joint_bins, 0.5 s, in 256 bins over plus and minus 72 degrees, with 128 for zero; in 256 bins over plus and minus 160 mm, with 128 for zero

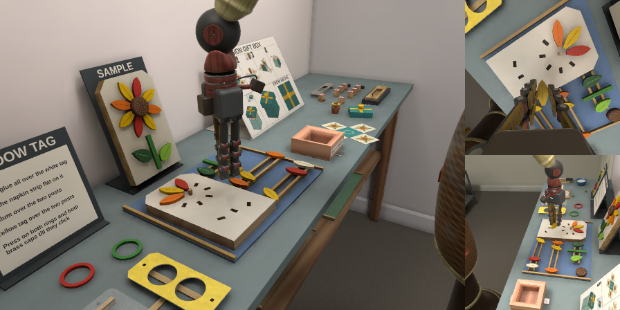R joints -32 39 19 89 -1 33 -37, 554 320 107, -1 -2 -100, 94 -34 0, 23. Torso joints 327. Camera 68 814 465, 62 -66 -43, -74 -68 -3

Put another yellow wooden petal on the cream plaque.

120 147 122 104 128 140 62 28 128
